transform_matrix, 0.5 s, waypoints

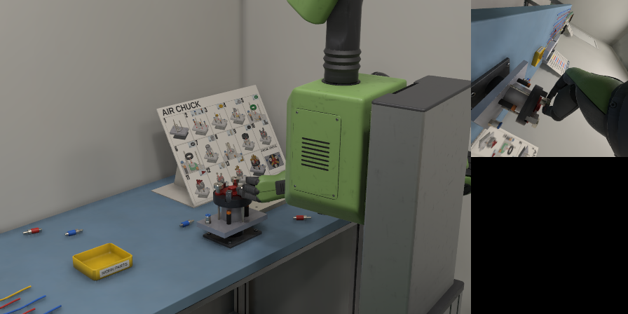R 417 -220 145, 97 -17 -15, 17 99 0, 7, tips 16 32 123, 15 63 125, 6 45 63, -10 43 55. Base. Camera -526 1095 778, 56 -76 -32, -80 -59 0
matrix: -0.152 0.172 0.973 0.417 0.027 0.985 -0.170 -0.220 -0.988 0.000 -0.154 0.145; gripper: 0.007; thumb: 0.016 0.032 0.123; index: 0.015 0.063 0.125; middle: 0.006 0.045 0.063; ring: -0.010 0.043 0.055
base: 0.000 0.000 0.000

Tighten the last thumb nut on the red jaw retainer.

matrix: -0.088 0.397 0.914 0.419 0.042 0.918 -0.395 -0.219 -0.995 0.004 -0.097 0.144; gripper: 0.000; thumb: 0.016 0.043 0.120; index: 0.017 0.051 0.122
